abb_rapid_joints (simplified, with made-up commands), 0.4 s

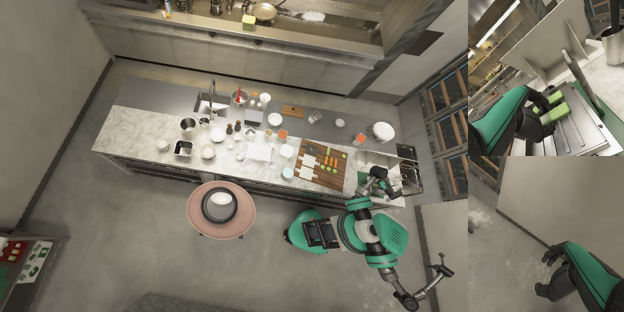R joints 55 73 -31 117 60 -96 53, 461 -361 274, -1 0 -100, 92 -39 -1, 43, tips 15 18 124, 24 76 125, 6 76 125, -10 41 66, -21 39 60. L joints -55 138 37 110 68 -87 136, 473 332 123, 6 17 -98, -31 -93 -18, 25, tips 15 -26 124, 24 -66 126, 7 -67 125, -10 -43 56, -22 -42 51. Torso joints 371. Base. Camera -1089 191 1925, 12 35 -93, 98 -19 5
T_ROB_R: MoveAbsJ [54.6,73.1,-30.6,116.9,59.6,-95.5,52.8], v10, fine, tool0;
T_ROB_R: g_MoveTo 42.8;
T_ROB_R: Set_thumb [15.2,17.9,124.4];
T_ROB_R: Set_index [24.0,75.5,124.9];
T_ROB_R: Set_middle [6.2,75.7,125.2];
T_ROB_R: Set_ring [-10.1,40.6,65.7];
T_ROB_R: Set_little [-21.1,38.8,59.5];
T_ROB_L: MoveAbsJ [-55.0,137.8,36.7,110.3,67.8,-87.3,136.2], v10, fine, tool0;
T_ROB_L: g_MoveTo 25.3;
T_ROB_L: Set_thumb [15.1,-26.0,124.4];
T_ROB_L: Set_index [23.7,-65.9,125.6];
T_ROB_L: Set_middle [6.7,-66.7,125.4];
T_ROB_L: Set_ring [-10.2,-42.5,56.2];
T_ROB_L: Set_little [-21.8,-41.7,51.2];
Set_torso [371.3];
Set_base [0.0,0.0,0.0];

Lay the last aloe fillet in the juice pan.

T_ROB_R: MoveAbsJ [54.6,73.2,-30.6,117.0,59.7,-95.5,52.8], v10, fine, tool0;
T_ROB_R: g_MoveTo 43.0;
T_ROB_R: Set_thumb [15.3,17.7,124.9];
T_ROB_R: Set_index [24.0,75.4,124.9];
T_ROB_R: Set_middle [6.2,75.9,125.2];
T_ROB_R: Set_ring [-10.2,40.3,65.2];
T_ROB_R: Set_little [-20.8,38.7,59.6];
T_ROB_L: MoveAbsJ [-53.6,137.4,36.9,110.7,68.4,-88.0,135.3], v20, fine, tool0;
T_ROB_L: g_MoveTo 25.1;
T_ROB_L: Set_thumb [15.4,-27.4,123.9];
T_ROB_L: Set_index [23.7,-66.8,125.7];
T_ROB_L: Set_middle [6.6,-67.6,125.3];
T_ROB_L: Set_ring [-10.3,-42.7,55.9];
T_ROB_L: Set_little [-21.2,-41.2,51.6];
Set_base [0.1,-0.1,0.0];
